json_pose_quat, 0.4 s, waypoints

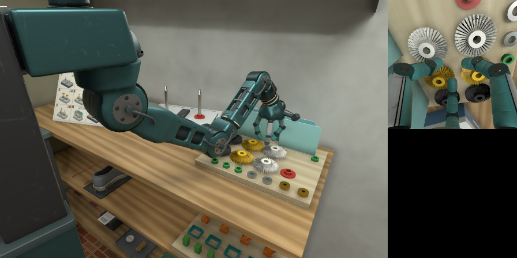R 640 -31 913, 0 0 -100, -89 45 1, 36, tips 0 -27 152, 23 13 152, -23 13 153. Base. Camera -101 -460 1366, 58 68 -45, 76 -65 0
{"arm": {"position": [0.640, -0.031, 0.913], "rotation": [0.001, 0.524, -0.852, -0.003], "gripper": 0.036, "thumb": [0.000, -0.027, 0.152], "index": [0.023, 0.013, 0.152], "middle": [-0.023, 0.013, 0.153]}, "base": [0.000, 0.000, 0.000]}

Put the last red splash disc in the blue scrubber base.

{"arm": {"position": [0.618, -0.150, 0.880], "rotation": [-0.001, 0.434, -0.901, 0.002], "middle": [-0.023, 0.014, 0.153]}}
